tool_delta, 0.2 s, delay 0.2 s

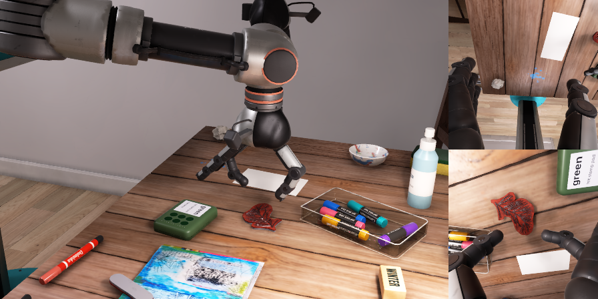R 63 397 815, 0 100 1, -85 0 52, 51, tips 0 -37 136, 23 103 129, 0 31 131, -23 103 129. L 87 256 1057, 0 100 0, -34 0 -94, 126, tips 0 76 145, 23 -74 147, 0 -74 147, -23 -74 147. Camera 1193, 0 37 93, 100 -1 0

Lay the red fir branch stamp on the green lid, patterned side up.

R497497503501500500496t500504496i500500500m500498499r500500500 L500500500
